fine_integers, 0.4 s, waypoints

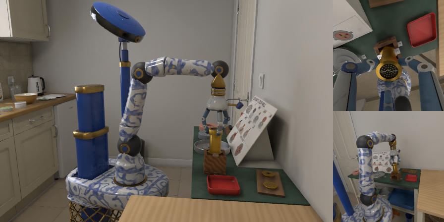R 442 85 176, -1 -1 -100, -52 -85 1, 50, tips 0 -31 145, 28 16 145, -31 17 146. Base. Camera 716 -934 468, -44 88 -20, 89 45 0
44202,8457,17580,30160,-8524,-112,5009,0,-3131,14506,2841,1578,14547,-3109,1680,14571,0,0,0

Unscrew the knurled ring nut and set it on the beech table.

44060,8500,17668,31036,4822,-180,3592,0,-515,13333,-674,-374,12467,570,-330,12488,-3,-2,0
